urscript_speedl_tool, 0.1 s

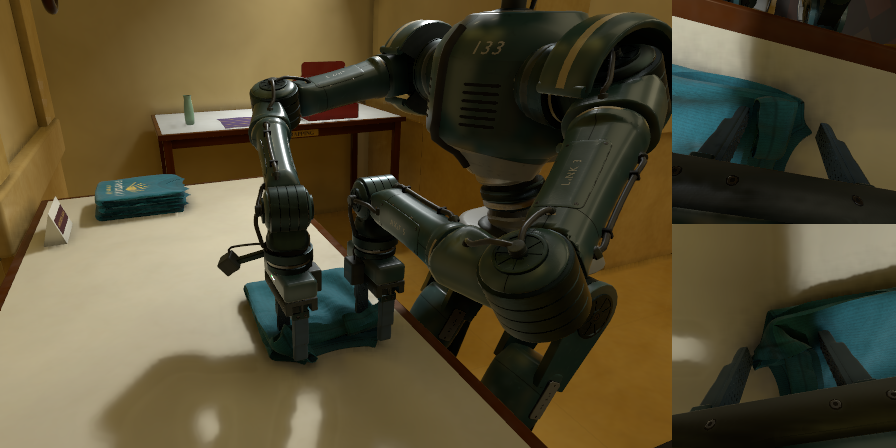R -70 435 628, -1 100 1, -39 -1 92, 72. L 57 435 677, -1 100 1, 38 1 -93, 72. Base. Camera 465, 0 37 93, 100 1 0

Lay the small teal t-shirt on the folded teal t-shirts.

speedl(in_tool([0.001, -0.053, 0.004, 0.00, 0.00, 0.00]), a=5) # right
rq_move(88) # right
speedl(in_tool([-0.007, 0.059, 0.008, 0.00, 0.00, 0.00]), a=5) # left
rq_move(88) # left
set_base([0.000, 0.000, 0.00])
